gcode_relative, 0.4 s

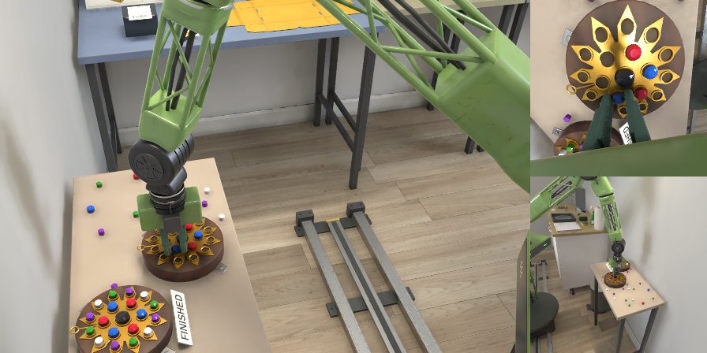R 797 16 34, 0 0 -100, -83 -56 0, 21. Camera 370 680 839, 27 -73 -63, -94 -34 0

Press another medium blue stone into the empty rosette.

G91 G1 X4.3 Y-5.1 Z20.6 A-0.1 B0.1 C1.2 S27.8
